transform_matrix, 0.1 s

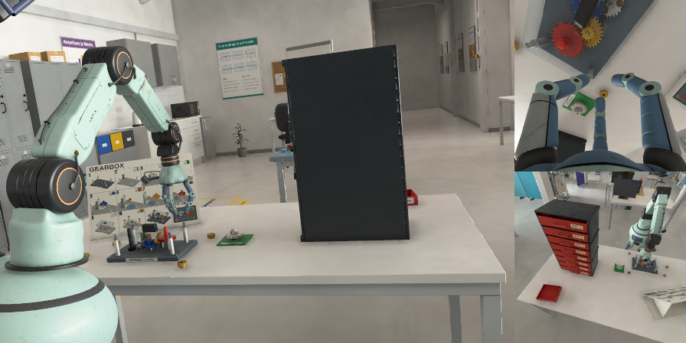R 478 201 127, 0 -1 -100, 87 50 0, 39, tips 0 -28 146, 24 14 147, -24 14 146. Base. Camera -524 -1008 472, 75 64 -16, 63 -77 -12
matrix: -0.497 0.868 0.003 0.478 0.868 0.497 -0.005 0.201 -0.006 0.000 -1.000 0.127; gripper: 0.039; thumb: 0.000 -0.028 0.146; index: 0.024 0.014 0.147; middle: -0.024 0.014 0.146
base: 0.000 0.000 0.000

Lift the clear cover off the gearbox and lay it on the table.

matrix: -0.451 0.892 0.003 0.434 0.892 0.451 -0.005 0.222 -0.006 0.000 -1.000 0.127
